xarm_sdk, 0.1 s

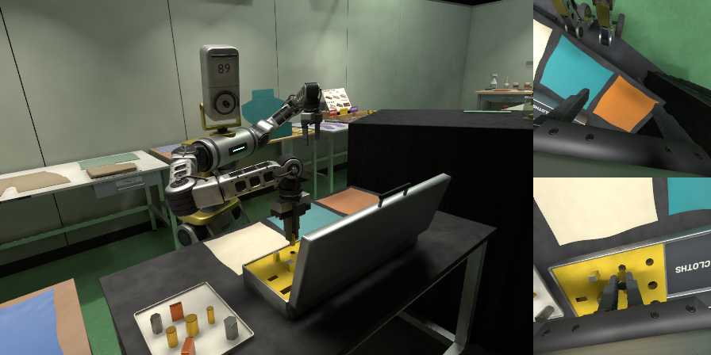R 466 -238 112, 0 0 -100, 37 93 0, 14. L 299 280 282, 0 0 -100, 0 100 0, 110. Base. Camera 855 -954 557, -52 80 -31, 85 53 -6
right.set_servo_cartesian([466.4, -238.0, 111.9, -180.0, 0.3, 158.1])
right.set_gripper_position(110)
left.set_servo_cartesian([299.3, 280.1, 281.9, 180.0, 0.0, -180.0])
left.set_gripper_position(850)
base.move(0.0, 0.0, 0.0)

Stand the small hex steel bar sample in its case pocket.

right.set_servo_cartesian([466.6, -237.9, 99.0, -180.1, 0.3, 158.1])
right.set_gripper_position(70)
left.set_servo_cartesian([299.2, 280.1, 281.9, 180.0, 0.0, -180.0])
